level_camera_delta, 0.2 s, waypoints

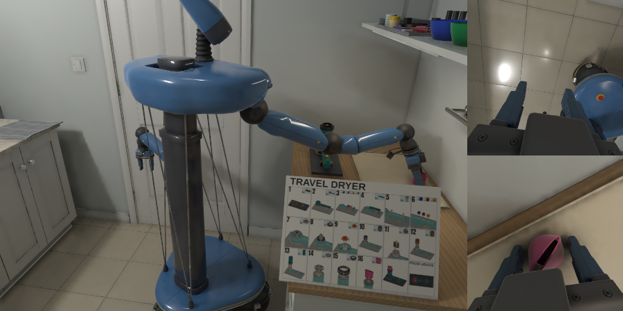R 810 702 1274, 39 90 -20, -45 0 -89, 70. L -520 897 1768, 0 100 0, 98 0 -18, 56. Base. Camera 1547, 0 42 91, 100 0 0

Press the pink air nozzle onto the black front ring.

R500500500500499499473 L500500500 B500500500
